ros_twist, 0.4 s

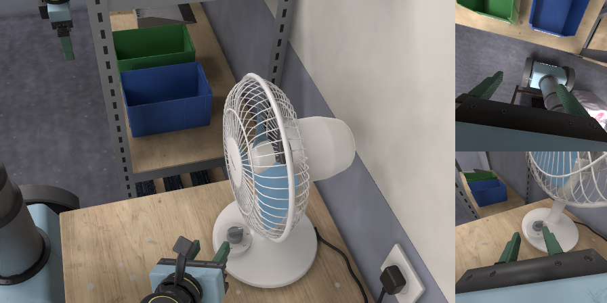R 459 -414 100, 54 72 -44, 84 -45 30, 45. L 264 239 104, 0 0 -100, 0 -100 0, 110. Camera 332 -817 837, 22 62 -75, 96 -28 6

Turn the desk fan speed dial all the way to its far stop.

right_twist: {linear: {x: 0.061, y: -0.001, z: -0.043}, angular: {x: 0.59, y: 0.38, z: -0.22}}
right_gripper: {position: 0.045}
left_twist: {linear: {x: 0.000, y: 0.000, z: 0.000}, angular: {x: 0.00, y: 0.00, z: 0.00}}
left_gripper: {position: 0.110}
